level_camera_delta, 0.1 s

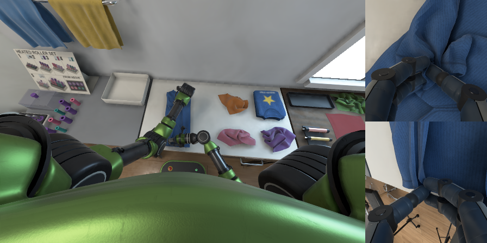R -73 784 197, -59 81 3, 81 59 -3, 0, tips 0 -5 146, 12 6 147, -12 3 146. L -47 782 491, -53 84 2, 66 40 64, 0, tips 0 8 146, 12 -4 147, -12 -4 147. Base. Head 3 66. Camera 1600, 0 91 41, 100 0 0

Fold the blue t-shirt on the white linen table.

R500501500500500500500t500510493i500493495m500496496 L500500500500500500501t500489493i500505495m500506495
